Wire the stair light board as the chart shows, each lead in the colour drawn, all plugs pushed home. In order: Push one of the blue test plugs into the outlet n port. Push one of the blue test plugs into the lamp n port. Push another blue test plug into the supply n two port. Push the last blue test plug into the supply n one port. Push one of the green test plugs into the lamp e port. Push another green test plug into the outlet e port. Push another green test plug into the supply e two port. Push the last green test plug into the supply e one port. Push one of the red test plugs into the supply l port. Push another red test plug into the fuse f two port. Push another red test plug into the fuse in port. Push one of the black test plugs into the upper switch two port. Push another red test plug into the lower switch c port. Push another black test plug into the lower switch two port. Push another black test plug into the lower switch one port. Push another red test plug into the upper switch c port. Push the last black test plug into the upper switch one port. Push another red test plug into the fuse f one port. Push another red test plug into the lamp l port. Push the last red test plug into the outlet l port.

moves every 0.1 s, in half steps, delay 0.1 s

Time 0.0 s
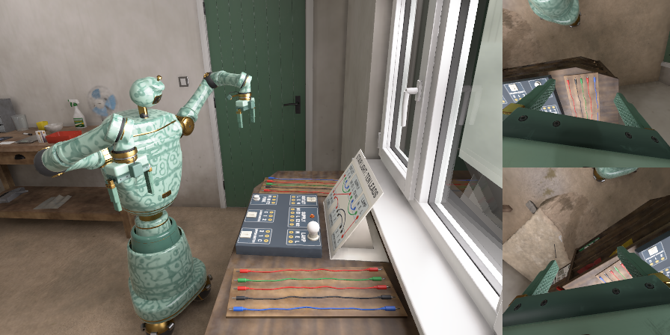C522 R405600455499600500551500586110e339570471 L485594643500600500551500586110e437539697

hold
R499492502 L497492501e491484495
R496476503e498484504 L496478503e484462491
R496458503e499468506 L496460503e483448493
R496448503498500499500e500456509 L496448503499500497500e488448496
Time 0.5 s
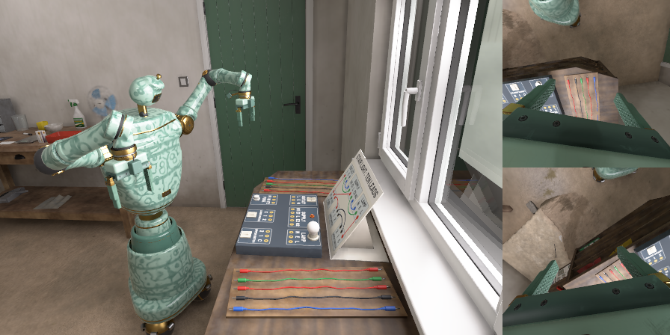C522 R404597455499600500551500586110e339569472 L485591643500600500551500586110e435536696

R499444502e503450511 L499444502e502466505
R500452500e502456508 L500452500500500500500e505468503
R501460498e502460508 L501460498e502460496
R501470498e503464506 L501468498e493446487
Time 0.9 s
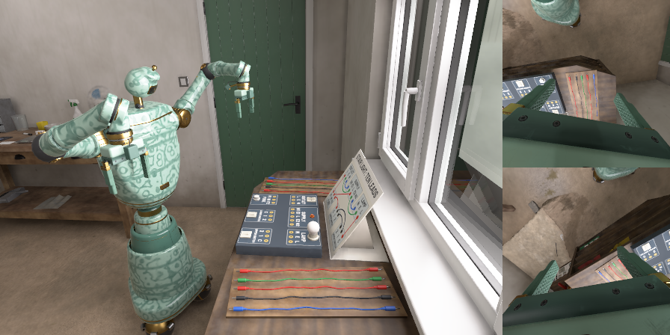C522 R404587455500600500551500586110e340559474 L485580643501600500551500586110e434527696

R501484498e503476504 L501482498e497458489
R500496500502500501500 L502496501500500500500
L502502501
R502498501500500500500
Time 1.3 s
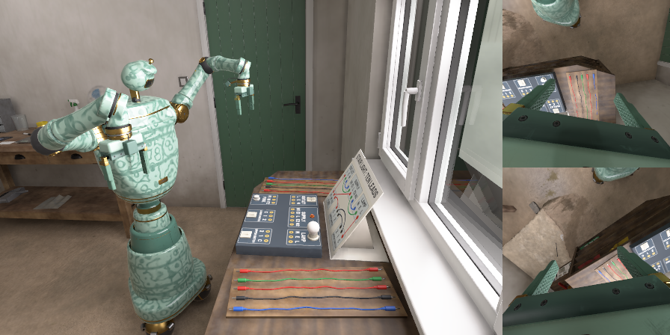C522 R405584455499600501551500586110e341554475 L486578643500600500551500586110e434519694

hold
R497498501
B501499501
B503498503
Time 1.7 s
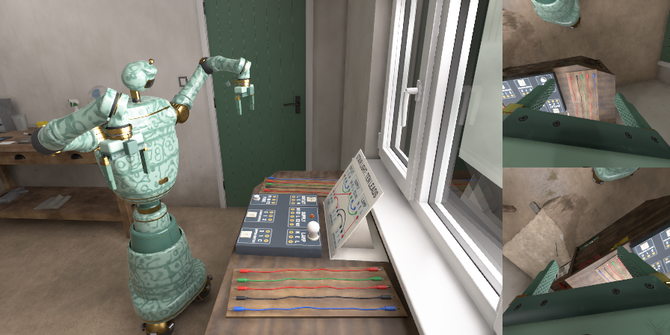C522 R405584455499600500551500586110e341554475 L485577643500600500551500586110e434519694

B506496505
B509494508
B512492511
B515490514
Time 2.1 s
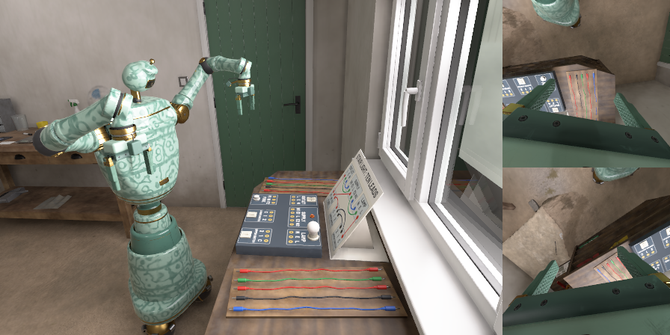C522 R409584453499600500550500587110e344554472 L486577642500600500549500587110e434519693

B517488516
B520486518
B522485520
B524484522
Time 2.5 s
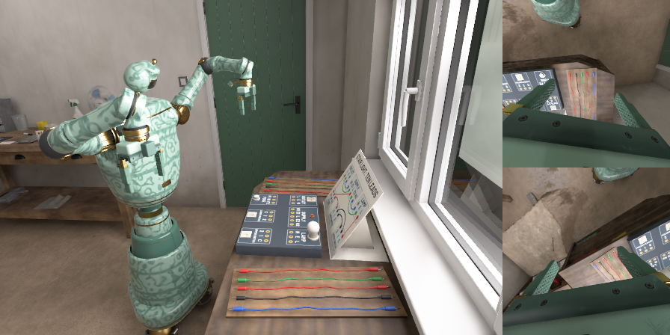C522 R420584448499600500546500589110e353554464 L489577641500600500545500589110e434519689

B526483523
B527482524
B528481526
B529480527
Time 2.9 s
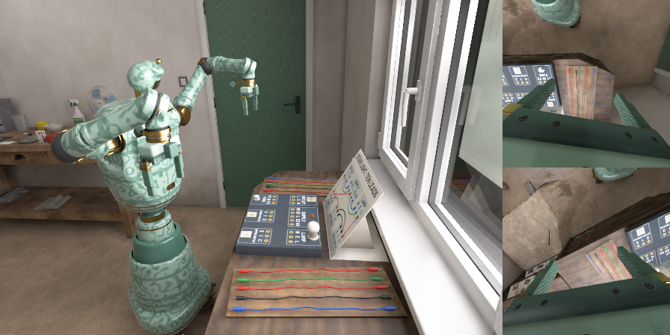C522 R437584441499600500539500592110e369554454 L492577639500600500539500592110e434519683

B530480527
B530480527
B530480527
B530480527
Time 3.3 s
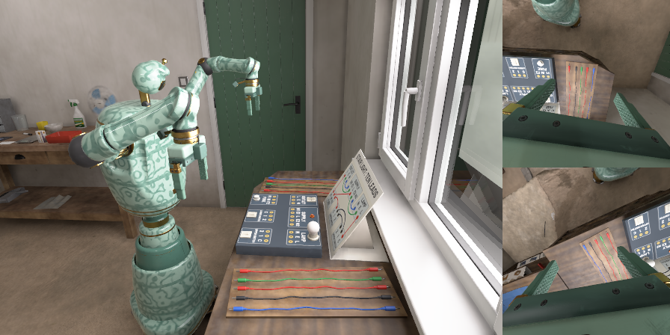C522 R457584435499600500532500595110e388554442 L496577636500600500531500595110e435519677

B529480526
R500498500 B528481525
B526483524
B525484523
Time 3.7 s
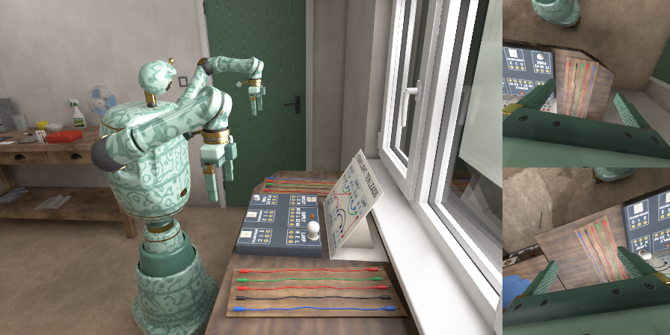C522 R476584431499600500525500597110e407554433 L500577634500600500524500597110e436519670

B523484521
B521486518
B518488516
B515489514
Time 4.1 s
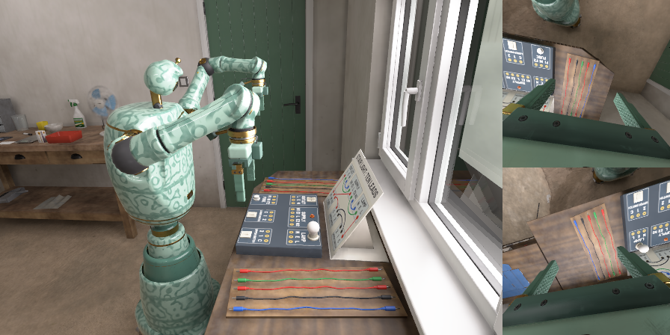C522 R492584429499600500519500598110e423554427 L504577633500600500518500598110e437519665

B513491512
B510493509
B507495507
B504497504
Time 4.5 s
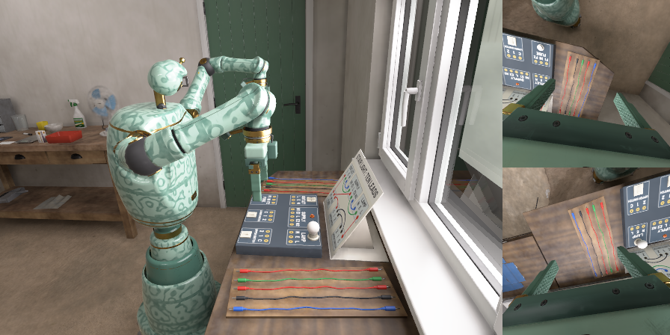C522 R500584428499600500516500599110e432554423 L505577633500600500515500599110e438519662

hold
hold
hold
hold
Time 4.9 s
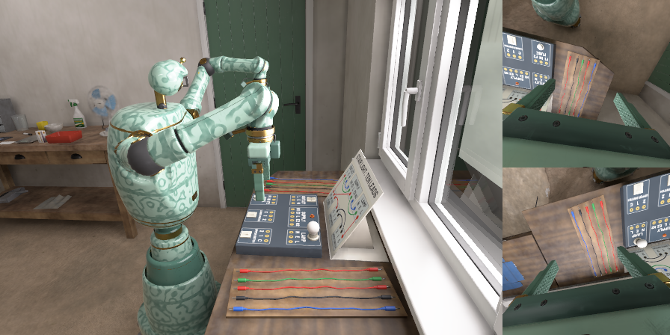C522 R501584428499600500515500599110e434554423 L505577633500600500515500599110e438519661

R493530496508478493500 L510526507493522492500
R486562492516452483500 L522554514485544481500
R479588489521430473500 L530578521480566469500
R476600489524418463460 L535586523482580458460
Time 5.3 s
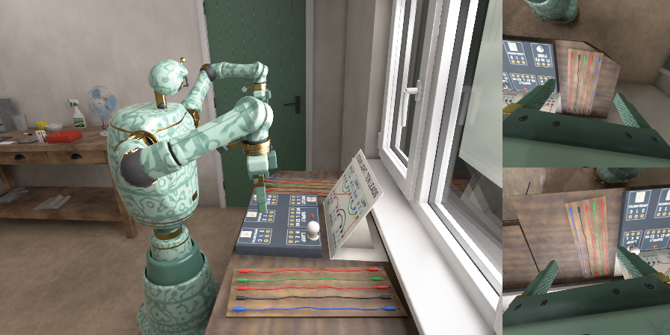C522 R499592427506600508493493599110e430560419 L508585635508599493535504594110e438527668

R478604490522412455460 L532590517484588453460
R480598494516414445460 L525588509493590451460
R487592500511418438460 L514588496501592453460
R494584506505422432460 L501590482509592455460
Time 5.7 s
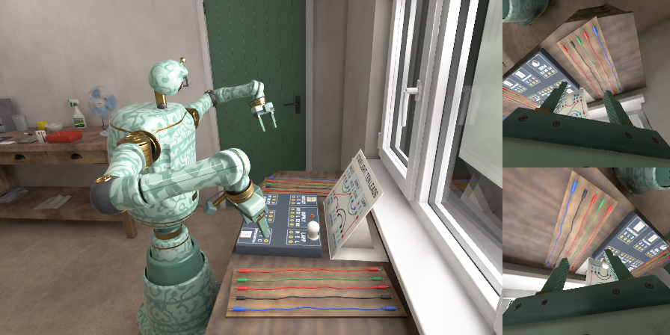C522 R495613426526591531434494575050e412573412 L514603638528591471584491554052e435562684

R508576515496430423500 L489594467516592458489
R521568529488438416500 L482596458522592464500
R539554550482450411500 L480596457526594473500
R553540570477464408500 L485594465528594481500
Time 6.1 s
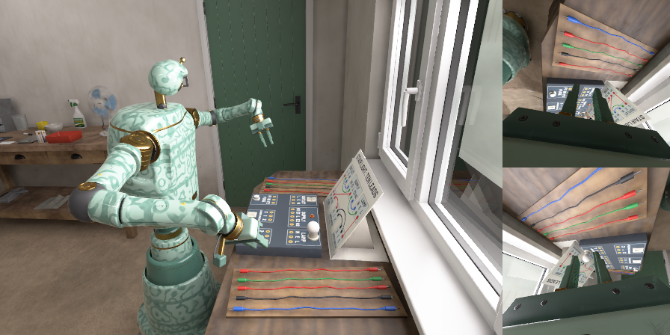C522 R498629431552572547415540534026e399577411 L512623630530587461592463489026e432590683

R560522578475480416500 L500582484526586489500e535544478
R561508581473492428500 L510568503522576496500e544552469
R562498588470500434500 L517564518521574502500
R566492601464506433500 L527568539524582511500
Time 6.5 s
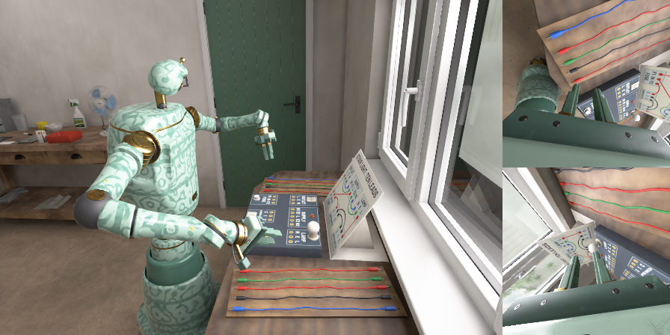C522 R510633447578543545447584511026e400582411 L512640628512593464566465433026e439600678

R566488606454516434500e544602528 L530570557526588519500
R556484594438526446500e560584532 L521568566528588529500
R535488562423532465500 L507560563528580533500
R503502504412530495500 L494542549524562531500
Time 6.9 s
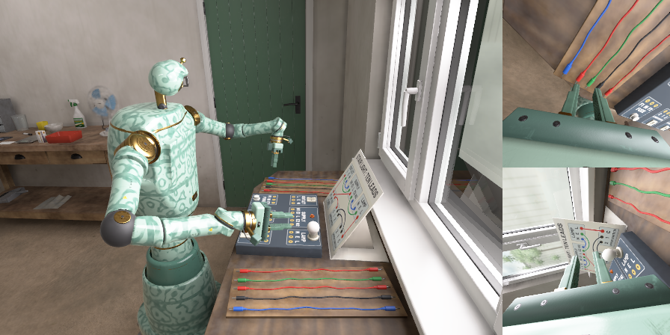C522 R523631466595521523484596478026e410599416 L517654639479596484516487402026e456607667

R472522446412528525500 L488526535519542524500e540490472
R448538399416524550500 L489514521514526517500e524486486
R435550381426516565500 L492508514509514509500e514488494
R429562375440504577500 L496504507506508506500e508492498
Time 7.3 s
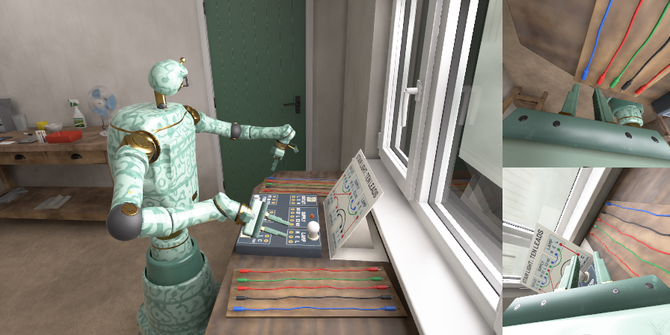C522 R514637450586548484456555429026e414591415 L515660645461592504487499401026e466605659

R428570381454496584500 L497502505503504504500e504494500
R426580392470486593500
R423582411485476599500
R423574431503470599500
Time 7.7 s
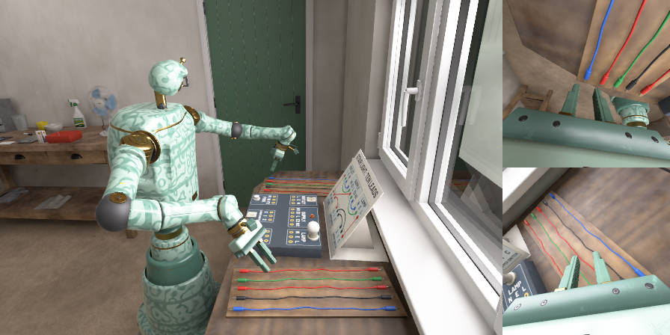C522 R501651430551582473444507417026e412585413 L515660646460591506485500401026e467604659

R426560448516466597500
R430538465529464593500
R436516475535466583500
R454498484534474564500
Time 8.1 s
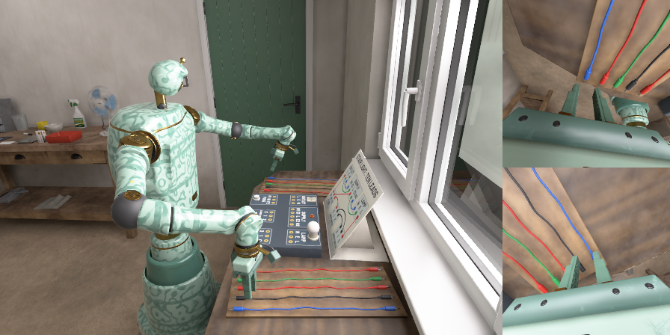C522 R486662420492599491470489405026e420586415 L515660646460591506485500401026e467604659

R469490490525482546500
R481490492516488529500
R489492494511494517500
R493494496506498510500
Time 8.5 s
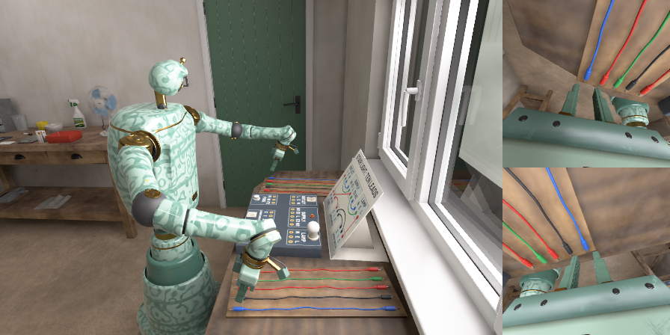C522 R479661417463593504484498401026e430587420 L515660646460591506485500401026e467604660

R496496498503498506500
hold
hold
R492528502501490519497 L493528501503506520497e529502468
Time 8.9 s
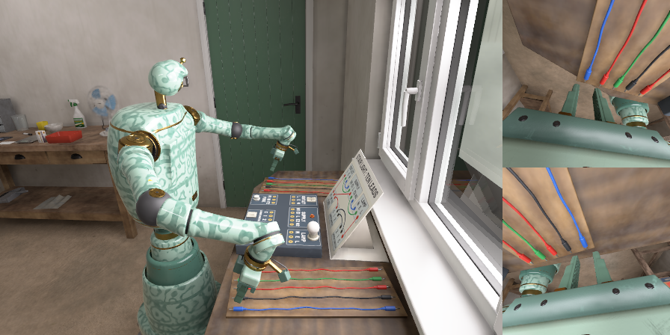C522 R479660417460591506485500401026e433588421 L515660646460591506485500401026e467604660

R487552507503480536500 L488556501505510537500e551506434
R492562507502482530500 L493562501506508531500e547512434
R495554504499492515500 L497550501504504514500e523516453
R493538501 L495534502
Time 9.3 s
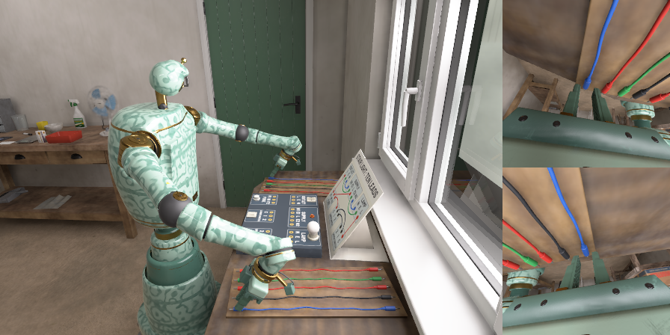C522 R478670418443582503495500400023e443594429 L514671646443582511481500402023e474605650

R497526501500498500500 L496524500
R502514501 L500516500
R502514501
hold
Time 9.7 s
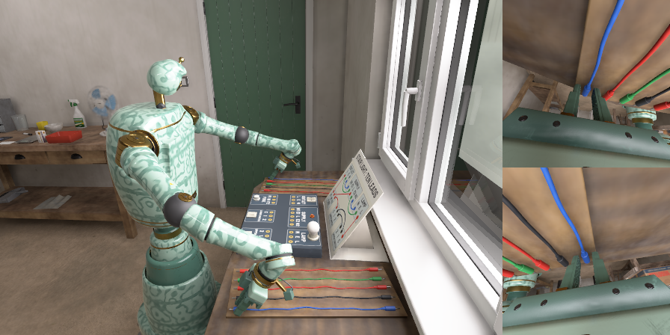C522 R477673418443582502496500400023e446598433 L513674646444582511480500402022e475607645

hold
R502508501500500500492 L503506499500500500493
R502500501501500498477 L502500501500500500478
hold
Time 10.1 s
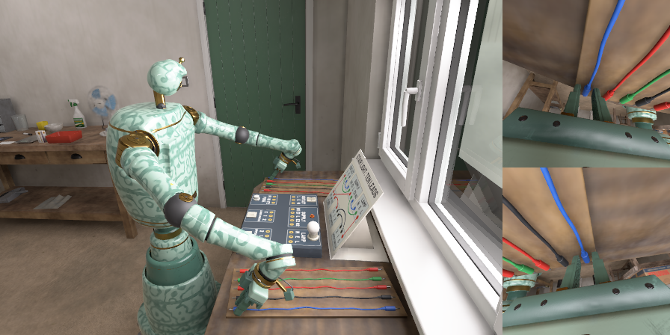C522 R477673418442581502496500400011e446598433 L513674646443581512480500402011e476607645

L499500497
hold
R498494499
R496474500
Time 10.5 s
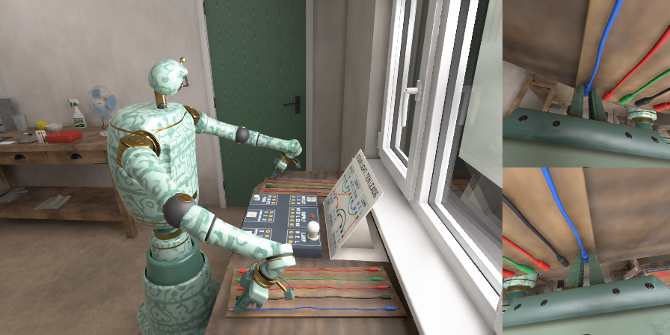C522 R477673418443582502496500400011e445597432 L513674646443582512480500402010e475607646

R493446501
R483420502498500499500
R473404504499500497500
R456398506500502491500
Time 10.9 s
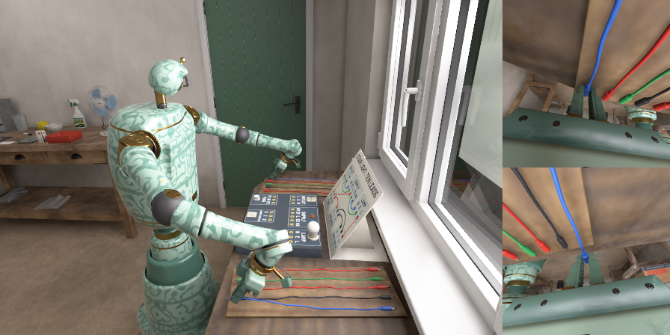C522 R475661418444583501496499400011e440591426 L513674646443582511480500402010e475607646

R442404507501502489500
R419426511500500491500
R404448514501500494500 L499500502
R394466516502502496500
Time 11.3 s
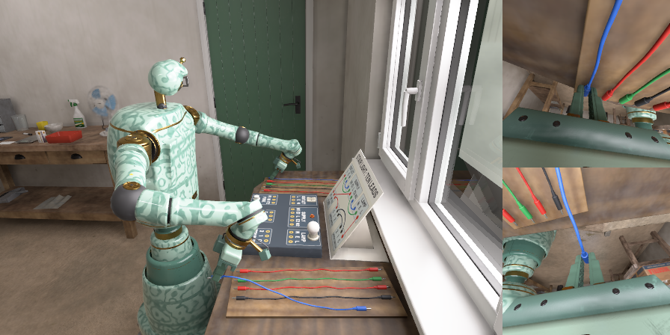C522 R461644420451587501497499400011e421580415 L513674646443582511480500402010e475607646

R389476517503502499500
R386482518
R387488516500500500500
R398492516
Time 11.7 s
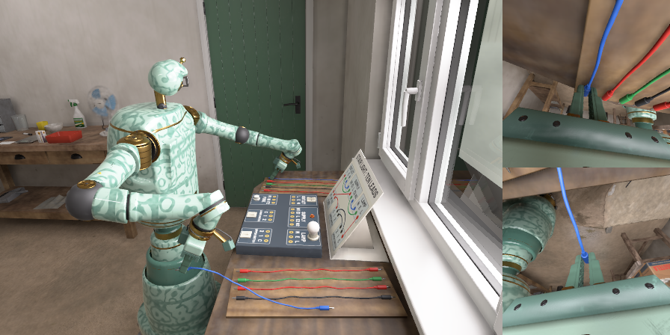C522 R439639424453588502496500400011e398575411 L513674646443582511480500402010e475607646

R421496516500502500500
R487492529501510498500
R551488544500516496500
R592488561500516491500
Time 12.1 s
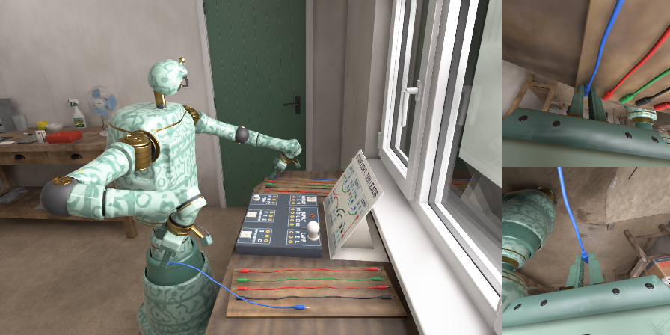C522 R429637429455589503492499400011e384573412 L513673646444582511480500402010e475607646

R598490576500510484500
R593490589499504477500
R586492597497502471500e578500503
R581494603496502469500e578496508
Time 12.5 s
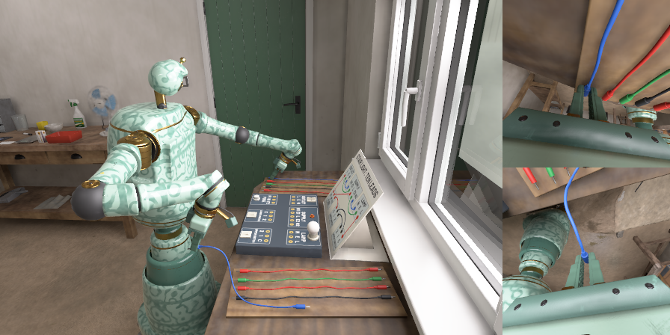C522 R449636445466594505485500401011e401576411 L513674646443582512480500402010e475607646

R580496604497500464500e576500511
R580498604496500461500e581508519
R584498602495500459500
R588500598496500457500
